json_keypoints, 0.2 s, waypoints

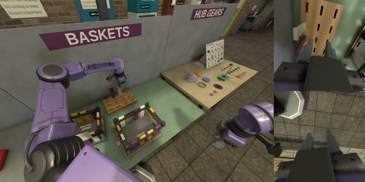R 410 -234 1052, 0 0 -100, 97 -25 0, 38. L 566 401 995, 2 2 -100, -54 -84 -3, 34. Base. Camera 123 36 1509, 63 31 -71, 45 -90 0
{"right": {"points": [409.8, -233.2, 1171.6, 381.5, -226.3, 1051.6, 437.6, -241.0, 1051.6]}, "left": {"points": [563.3, 398.5, 1115.2, 551.3, 377.8, 994.5, 580.3, 423.4, 995.9]}, "base": [0.0, 0.0, 0.000]}

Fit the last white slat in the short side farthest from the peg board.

{"right": {"points": [410.9, -232.9, 1170.5, 382.2, -226.1, 1050.7, 438.2, -240.9, 1050.4]}, "left": {"points": [601.3, 456.8, 1111.2, 588.9, 436.8, 990.4, 618.0, 482.3, 992.0]}}
